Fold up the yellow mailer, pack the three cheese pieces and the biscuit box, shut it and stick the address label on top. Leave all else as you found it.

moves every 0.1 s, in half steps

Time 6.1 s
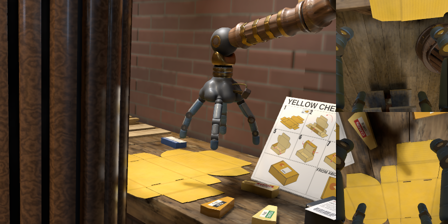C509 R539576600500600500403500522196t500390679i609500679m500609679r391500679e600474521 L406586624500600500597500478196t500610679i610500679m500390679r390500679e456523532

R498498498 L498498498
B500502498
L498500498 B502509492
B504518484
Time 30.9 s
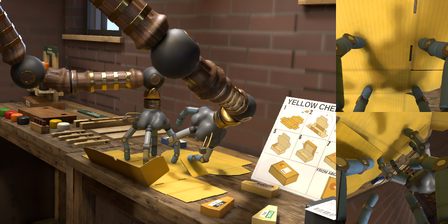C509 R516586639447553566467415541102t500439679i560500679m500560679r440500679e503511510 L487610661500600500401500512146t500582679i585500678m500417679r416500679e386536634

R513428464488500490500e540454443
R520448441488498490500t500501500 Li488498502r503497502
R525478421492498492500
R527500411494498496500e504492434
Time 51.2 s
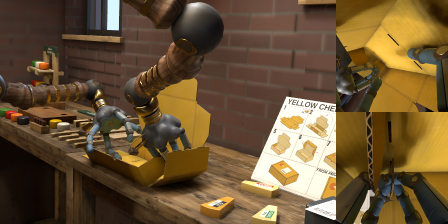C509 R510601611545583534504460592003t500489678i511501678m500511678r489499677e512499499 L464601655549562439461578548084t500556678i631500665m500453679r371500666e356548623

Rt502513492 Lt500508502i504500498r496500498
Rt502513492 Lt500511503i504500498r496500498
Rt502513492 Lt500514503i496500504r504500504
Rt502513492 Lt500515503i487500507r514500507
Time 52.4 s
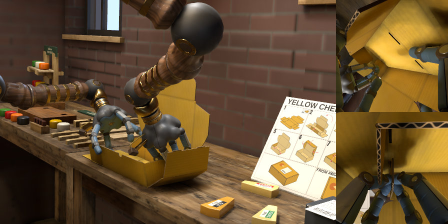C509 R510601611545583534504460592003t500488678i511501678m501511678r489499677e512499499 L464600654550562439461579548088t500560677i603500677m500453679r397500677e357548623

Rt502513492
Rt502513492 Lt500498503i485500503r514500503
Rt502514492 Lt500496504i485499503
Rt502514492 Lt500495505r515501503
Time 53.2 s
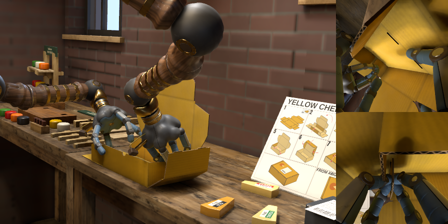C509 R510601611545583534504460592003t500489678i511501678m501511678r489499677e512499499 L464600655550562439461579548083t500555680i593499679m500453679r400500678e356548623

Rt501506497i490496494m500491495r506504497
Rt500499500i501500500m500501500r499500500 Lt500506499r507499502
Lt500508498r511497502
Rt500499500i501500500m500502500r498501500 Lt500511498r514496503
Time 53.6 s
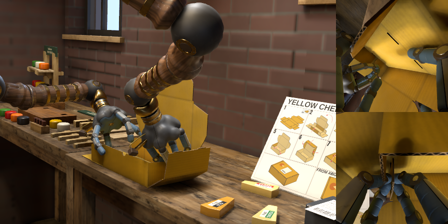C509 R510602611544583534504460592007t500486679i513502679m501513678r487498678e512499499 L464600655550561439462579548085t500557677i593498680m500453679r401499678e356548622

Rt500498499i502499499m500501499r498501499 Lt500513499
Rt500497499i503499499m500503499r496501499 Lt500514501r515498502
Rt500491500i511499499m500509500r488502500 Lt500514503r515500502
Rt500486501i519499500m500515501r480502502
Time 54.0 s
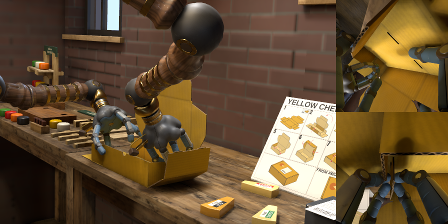C509 R510602611544583534504461592018t500480678i519501678m501518677r481499677e512499499 L464600655550562439461579547087t500559676i593499680m500453679r403499678e356548622

Rt500482501i521499500m500519501r479501502
Rt500485500i516500501m499517501 Lt500501503r503501501
Rt500490500 Lt500500504r505502501
Ri503500501 Lt500500505r507503502
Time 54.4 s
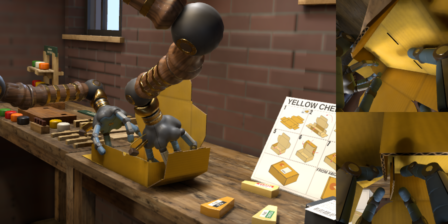C509 R510602611544583534504461592054t500463679i537500678m500536679r463500678e512499499 L464600655550562440461578548084t500556679i592498680m500453679r402499678e356548622

Lt500503504r510504502
Rm500501500 Lt500508503r513505502
Lt500513500r514506502
hold
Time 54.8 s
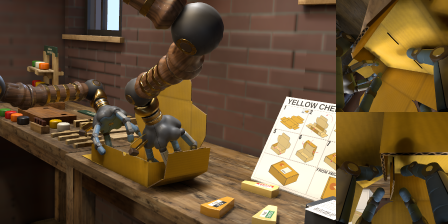C509 R510602611544583534504461592056t500462679i538500679m500537679r463500678e512499499 L464600655550562439461578548084t500556680i592499680m500453679r403501678e356548622

R496488496
R490474490498498504500
R482454487494496506500
R473434483492494508500e526452495
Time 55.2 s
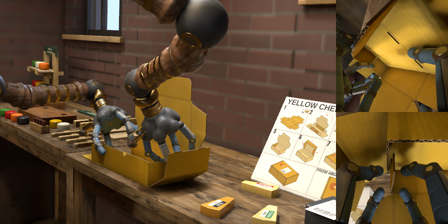C509 R507594609541585532503463593056t500462679i538500679m500537679r463500678e514495497 L464600655550561439462579548085t500557679i592499680m500453679r403502678e356548622

R466422487494494512500e528446493
R462416493497496516500e524450489
R476424489499494522500e521448471
R501440482503490530500e520440443
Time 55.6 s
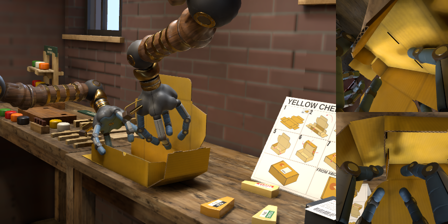C509 R501578606527591533504465594056t500462679i538500679m500537679r463500678e519484493 L464600655550561439462579548085t500557679i592499680m500453679r403502678e356548622

R519452475507490534500e515436429
R525458473509490534500
R529464469509490534500
R537470463509490536500
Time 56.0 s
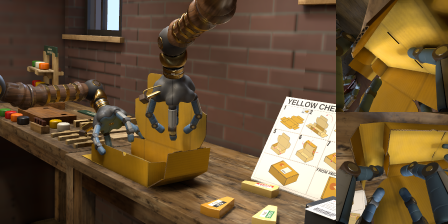C509 R506570600502592539506461592056t500462679i538500679m500537679r463500678e522471478 L464600655550561439462579548085t500557679i592500680m500453679r403502678e356548622

R548482452511492534500
R560498442513494530500
R568508433511496530500
R572512431511496530500
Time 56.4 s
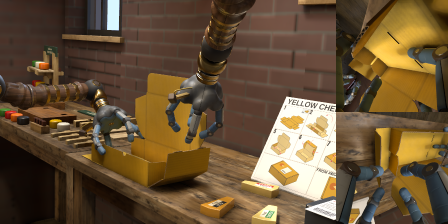C509 R517570589482587545511456589056t500462679i538500679m500537679r462500678e519465462 L464600655550561439462579548085t500557679i592500680m500453679r403502678e356548622

R568524433513496530500
R558544436515496529500
R542566446515496527500
R523586465515498523500e461602517
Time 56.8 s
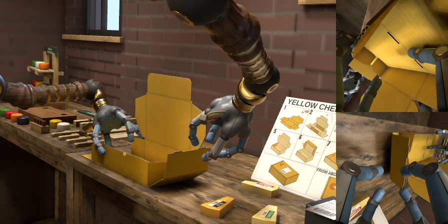C509 R530581574460574554520449584056t500462679i538500679m500537679r462500678e509484454 L464600654550562439462579548085t500557679i592500680m500453679r403502678e356548623

R507596478513500520500e467594535
R501594484511500516500e472584545
R501578486510500512500e478566545
R502554488506500510500
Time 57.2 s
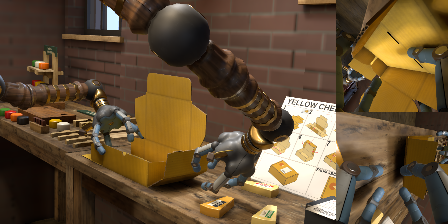C509 R531599571451563561527444579056t500462679i538500679m500537679r462500678e502502462 L464600655550562439462579548085t500557679i592500680m500453679r403502678e356548622

R500532492502500506500
R498512498
hold
hold
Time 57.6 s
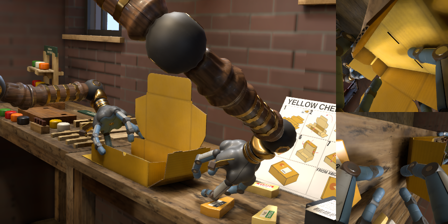C509 R531602570450561561528444578056t500462679i538500679m500537679r462500678e501505465 L464600655550562439462579548085t500557679i592500680m500453679r403502678e356548622

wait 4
R498498500
hold
hold
Rt500511500i494500501m500508500r506500501
Rt500509501m500507500
Rt500510501i487500495m500507500r506500501
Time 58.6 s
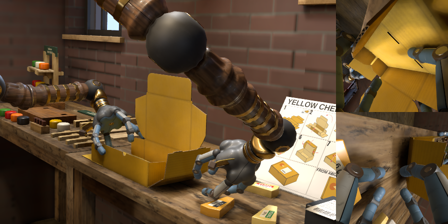C509 R531602570450562561528445579053t500470679i534500680m500542679r466500679e501505465 L464600655550562439462579548085t500557679i592500680m500453679r403502678e356548623

Rt500506500i487500494m500508500r506500500
Ri487500494m500509500r507500499
Ri487500493m500509500r507500499
Ri488500493m500510500
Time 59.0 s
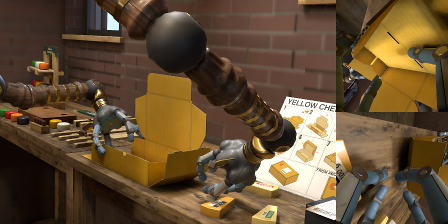C509 R531602570450562561528445579057t500475679i519500673m500551679r473500679e501505465 L464600655550562439462579548085t500557679i592500680m500453679r403502678e356548623

Ri488500493m500508500r502500500
Ri489500492m500506500
Ri489500492
Ri489500491
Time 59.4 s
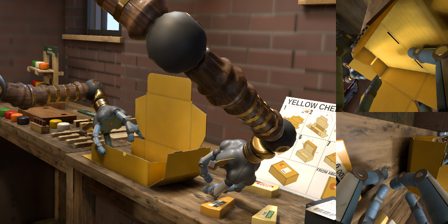C509 R531602570450562561528445579064t500475679i506500664m500559679r475500679e501505465 L464600655550562439462579548085t500557679i592500680m500453679r403502678e356548623

Ri490500491
R496496502i490500491
R482494509504502502500i491500490
R465492519506504504500i491500490
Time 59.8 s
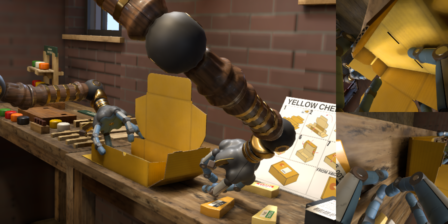C509 R530601571450561562528444578065t500475679i494500653m500559679r475500679e500506464 L464600655550562439462579548085t500557679i592500680m500453679r403502678e356548623

R451494540506502506500i491500490e486518503
R446496558506500504500i492500490e493518518
R444494566i492500489e499514522
R448490564i493500489e503506518
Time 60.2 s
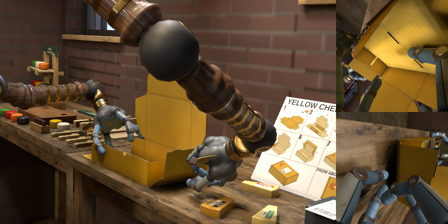C509 R519600582449557565530442575065t500475679i484500641m500559679r475500679e498509465 L464600655550561439462579548085t500557679i592500680m500453679r403502678e356548623

R452486558i493500489e507502516
R456484550i494500489m501501501
R462482545498500498500i494500489m501501501
R466484543496500496500i495500489
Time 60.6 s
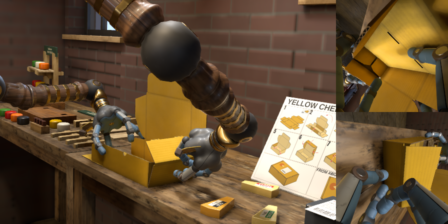C509 R510597593450558564530442576065t500475679i476500628m500560679r475500679e499509467 L464600655550562439462579548085t500557679i592500680m500453679r403502678e356549623

R467486539494500496500i497500491e519484519
R469488535492500494500i499500493e527474521
R475490529486500489500i500500495m499500500
R481494521479500485500i500500495
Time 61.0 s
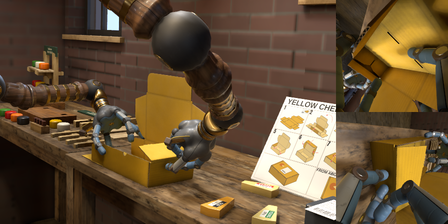C509 R505595601453565560528446579065t500476679i474500618m501560679r475500679e505503471 L464600655550562439462579548085t500557679i592500680m500453679r403502678e356548623

R487496515475500481500i500500495m498499499
R486500513471498479500m497499499r501501500
R486502513469498477500m498500499r501503500e565404578
R486504511469498477500r502504500e557406592
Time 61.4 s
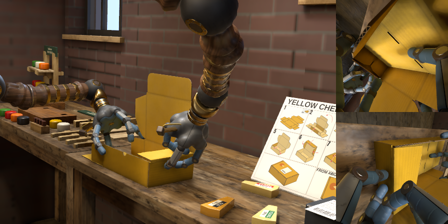C509 R503596602465582546520459589064t500476679i474500614m499559678r475498679e517485481 L464600655550562439461579548085t500557679i592500680m500453679r403502678e356548623

R488506510469498477500m501502501r502506500
R488508510469498477500t500499499m502502502r503506499
R490508510469500477500m503500502r503506499
R490510508467500477500
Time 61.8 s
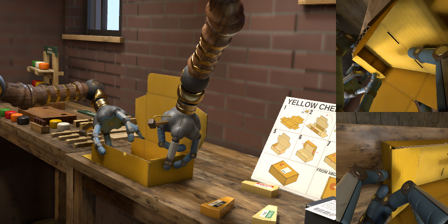C509 R503597603480595526515477596068t500475678i474500614m501562679r475501679e525469501 L464600655550562439461579548085t500557679i592500680m500453679r403502678e356548622

R492514506467500477500t500500501m499497500r500499500e500468612
R496516504467498477500m497496499r499497500e491490594
R504518496471498481500m495495498r499495500e484522569
R510520488473500485500m494495498r499497500e486520551
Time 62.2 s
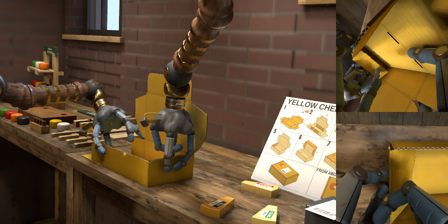C509 R503600604494600507512494599066t500475679i474500614m501560679r475500679e524466519 L464600655550561439462579548085t500557679i592499680m500453679r403502678e356548622

R513520480478500491500m494496498r500501500
R515516479484500497500
R511510486m496496500
Rm495494502
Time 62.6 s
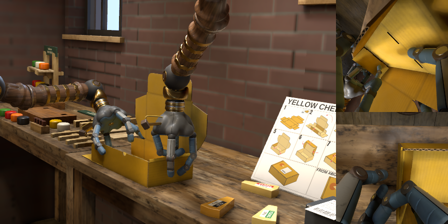C509 R505603601499600494511506599067t500475679i474500613m501561677r475500679e522468524 L464600655550561439462579548085t500557679i592499680m500453679r403502678e356549622

R504506492496502500500i501500500m494494502 Lt500505499r504497501
Rm492494502 Lt500506499r506495501
Ri502500500m491493501 Lt500508498r509494501
Rm491491500 Lt500510500r512496502
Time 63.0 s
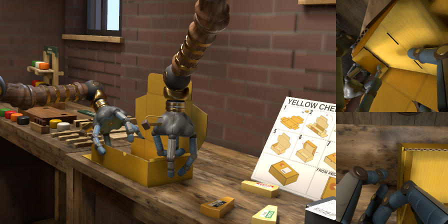C509 R505603600499600494511506599067t500475679i474500612m501562680r475500679e522468524 L464601655550561439461579548084t500556677i592498680m500453679r402498678e356549622

Ri501500502m491490499 Lt500513501r515498502
Rm491490498 Lt500514503i504500500r497499500
Lt500513504i503500501r496499500
Lt500510504i502499501r494499499
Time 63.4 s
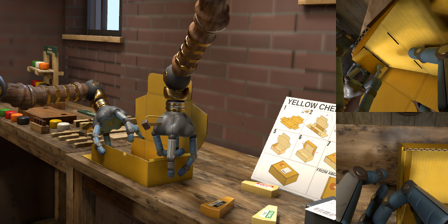C509 R505603600499600494510506599066t500475679i475500612m499561680r475500679e522468524 L464600655550562439461579548086t500558677i594499680m500453679r400498678e356549622

Lt500508504i503499500r493500499
Lt500509504i505500500r494501499
Lt500511503r495501499
Ri500500502m502500499 Lt500514502i505500499r495501499
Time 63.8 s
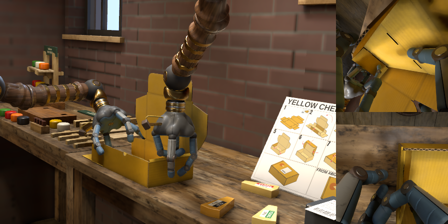C509 R505603600499600494510506599066t500475679i474500612m499560680r475500679e522468524 L464600655550562439461578548084t500556680i599498680m500453679r394498677e356549622

Ri499501503m503500498 Lt500517501i505500499r495500499
Ri499501504m504501498 Lt500518499
Rm502499498 Lt500516499i503500500r496500499
Ri500501503m499495499 Lt500516499r496500499
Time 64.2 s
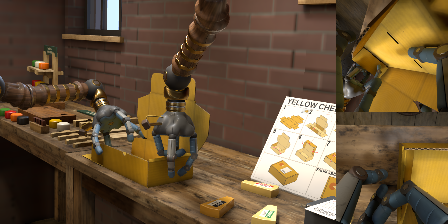C509 R506603600499600493511507599069t500475679i473500614m503564678r475500679e522468524 L464600654550562439461579548086t500558678i604498680m500453679r389498676e356549622

Ri501501502m495491500 Lt500516500
Lt500516502
R502504496496502498500 Lt500515503
R504506494490500492500e491514520 Lt500511504
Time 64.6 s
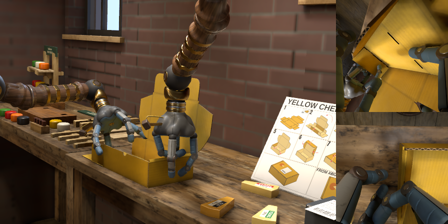C509 R506603600499600493511507599068t500475679i473500614m502562679r475500679e522468525 L464600654550562439461579548087t500559677i604498680m500453679r386498676e356549622

R506506492486500489500i502499498m496496500 Lt500508505
R506506490484502489500m494494500e487518530 Lt500507505
R508508488484502489500i503499499m492491500e487520530 Lt500507504
R507506486484500489500i502499501m490490500e485516539 Lt500509502
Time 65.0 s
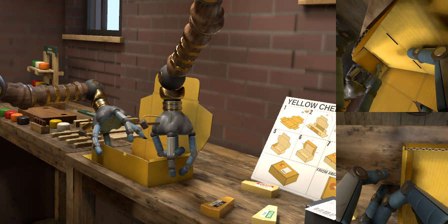C509 R506603599507598484511516598068t500475679i475500610m502562679r475500679e520470530 L464600655550562439461579548083t500555680i604498680m500453679r386498676e356548623

R510506488484500489500i502499505m490489500 Lt500512500
R510508488488502490500i501500508m490489499 Lt500512498
R508512488490502490500i499501505m499500499 Lt500509497
R509516486i499503505m498500498 Lt500510497
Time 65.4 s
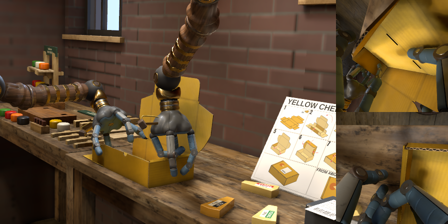C509 R507603598512597477511522597065t500475679i474499611m500560680r475500679e519470535 L464600655550562439461579548084t500556678i604498680m500453679r386498676e356548622

R508522488494502496500i500504506m499501498 Lt500512498
R510526488i502505509m498500498 Lt500512501
R512530488i504505511m498497499 Lt500510504
R512532488i504504511m499495500 Lt500503505
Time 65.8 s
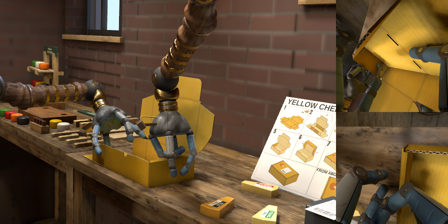C509 R507603597513596475512523597068t500475679i471500609m499562677r475500679e518470536 L463600654550561439462579548087t500559675i604498680m500453679r385498675e357548623

R514534487 Lt500497505r501500501
R514536489 Lt500496505
Lt500497505
R514536487 Lt500501503r502501501
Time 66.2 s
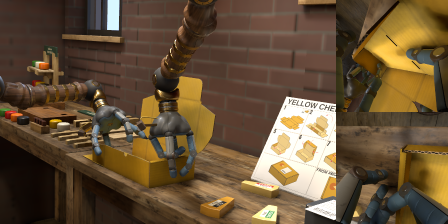C509 R507604598513596476511523597065t500475679i471500608m499560678r475500679e518471536 L463601655550562439461579548081t500553681i604498680m500453679r385497676e357548623

Lt500507500r503502501
Lt500508496r504503501
Lr505503501
Lt500508496
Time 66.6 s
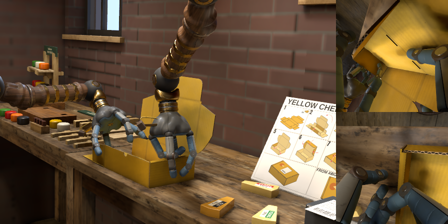C509 R507604598513596476511523597065t500475679i470500608m499559678r475500679e518471535 L463601655550561439461579548083t500555678i604498680m500453679r387499676e357548623

hold
hold
R512524490496504496500
R508512494498504498500
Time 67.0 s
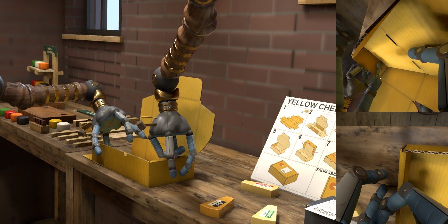C509 R507604598513596476512522597065t500475679i471500609m499560678r475500679e518471535 L464601655550561439462579548085t500557675i604498680m500453679r389500676e357548623

R502498500500502500500e500496504
R494482506502502502500e502488506 Lt500503505r497498500
R488462510506502502500i503498501m499500501e508478494 Lt500500505r498496500
R486444509512502500500i502496497m499500502e515466477 Lt500497505r499494501
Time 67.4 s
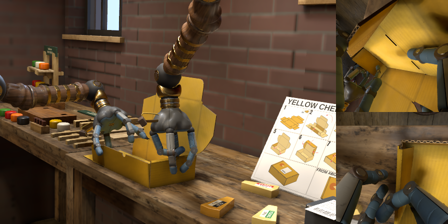C509 R506600599511597479512520597065t500475679i475503619m500560678r475500679e520467533 L464601655550562439461578548083t500555678i604498680m500453679r386498676e357549622

R486436507518500499500i500497495e521460461 Lt500502505r499495500
R488436504520500501500e520462453 Lt500507504i500501500r499498501
R492448502516500501500i499501499 Lt500514501r500502500
R494466502512500502500m500500499 Lt500513498i499501500r502506501
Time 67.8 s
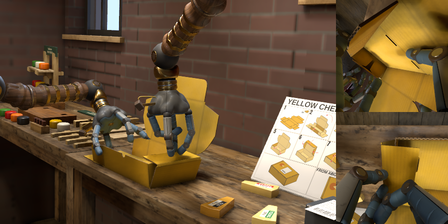C509 R504586601511599492512506599065t500475679i475500614m499560680r475500679e524459524 L464600655550562439461579548082t500554681i605499680m500453679r383495676e356549622

R496486502 Lt500508496r502509500
Lt500508496r502509500
hold
hold
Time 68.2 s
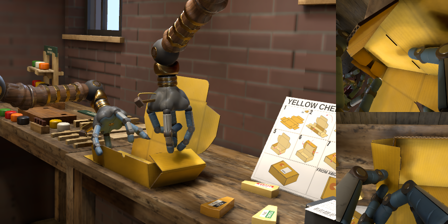C509 R504585602510599495512504599066t500475679i475500614m499560679r475500679e525458522 L464601654550562439461579548086t500558675i604499680m500453679r383503674e356549622

R498498498
R498498498
hold
R498500498
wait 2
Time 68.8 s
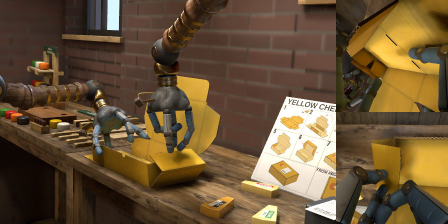C509 R504585601510599495512504599066t500475679i475500614m499560679r475500679e525458522 L464601654550562439462579548086t500558675i604499680m500453679r383504674e356549622

hold
Lt500498505i494502501r513495505
Lt500494505
Li494502501
Lt500499504i495501501r507501502
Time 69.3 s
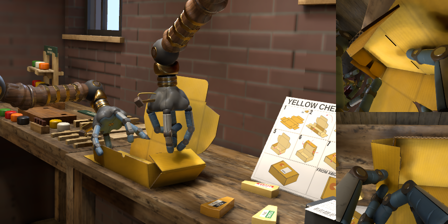C509 R504585602510599495512504599066t500475679i475500614m499560679r475500679e525458522 L464601655550562439461579548081t500553679i600500680m500453679r390499677e356549622

Lt500506502i495500501r505504501
Lt500510500i496499501
hold
hold
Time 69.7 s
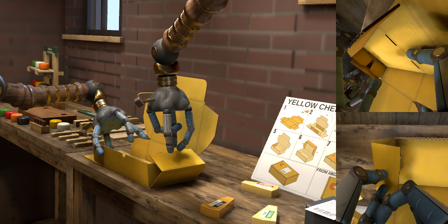C509 R504585601510599495512504599066t500475679i475500614m499560679r475500679e525458522 L464601654550562439461579548083t500555679i598500680m500453679r391502677e356549622

hold
hold
R506496488504500504500
R517494473510500510500
R534492457517500517500e513496405 Lt500508499
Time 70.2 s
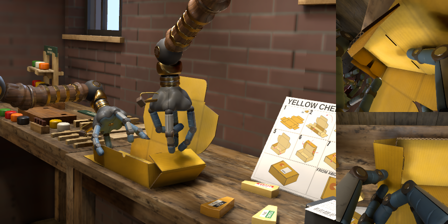C509 R505584599507600498512501599066t500475679i475500614m499560679r475500679e526458516 L464601655550561439462579548083t500555679i598499680m500453679r391502677e356549622

R544490444521500521500 Lt500512499
R546494440525500525500 Lt500514498
R542502444527498527500 Lt500517500
R538512453529498527500 Lt500517501
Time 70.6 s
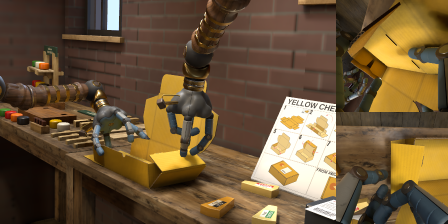C509 R515583588489598515512486598066t500475679i475500614m499560679r475500679e526460488 L464600654550561439462579548086t500558676i598499680m500453679r391503677e356549622

R533518459529500525500 Lt500516504r504499501
R527522465529502523500
R525524469531500523500e453582422
R523528467531500523500 Lt500500503
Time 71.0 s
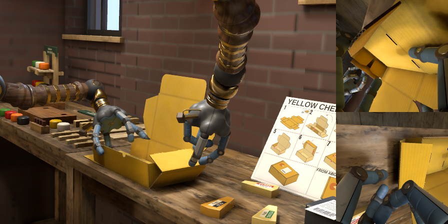C509 R521588580471589536517468593066t500475679i475500614m499560679r475500679e518474466 L464600654550562439461579548087t500559677i598499680m500453679r392503677e356549622

R523528467531500523500
R521530471531500523500 Lt500500503
R515530477529500523500 Lt500503502r503501501
R498536498529500521500 Lt500507501
